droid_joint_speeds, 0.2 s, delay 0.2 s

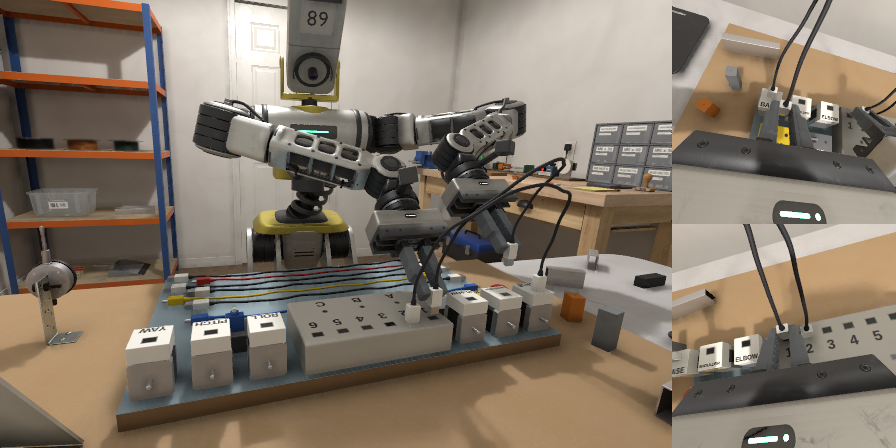R joints 89 0 -104 74 -139 65 88, 606 70 99, 77 5 -64, 6 -100 0, 15. L joints 104 53 -115 116 -141 61 87, 552 226 140, 77 5 -64, 7 -100 1, 15. Torso joints 312. Base. Camera 1002 -168 285, -94 25 -22, 25 97 3

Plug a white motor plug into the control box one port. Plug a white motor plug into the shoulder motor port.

[-0.05, -0.02, -0.02, -0.05, -0.04, -0.03, 0.02, 1.00, 0.00, 0.00, 0.00, -0.01, 0.00, -0.01, 0.00, 1.00, 0.000, 0.000, 0.000, 0.00]
